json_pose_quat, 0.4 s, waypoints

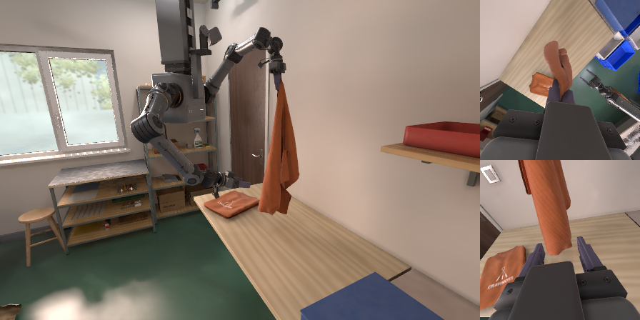R 445 -200 1145, 63 71 -31, 75 -67 0, 66. L 575 20 1617, 15 -9 -99, -26 -96 5, 7. Base. Camera 785 -1273 1587, -31 91 -27, 95 31 -2
{"right": {"position": [0.445, -0.200, 1.145], "rotation": [0.239, -0.739, -0.331, -0.536], "gripper": 0.066}, "left": {"position": [0.575, 0.020, 1.617], "rotation": [0.034, 0.988, -0.130, 0.079], "gripper": 0.007}, "base": [0.000, 0.000, 0.000]}

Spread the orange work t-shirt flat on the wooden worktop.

{"left": {"position": [0.575, 0.020, 1.618], "rotation": [0.035, 0.988, -0.129, 0.080], "gripper": 0.000}}
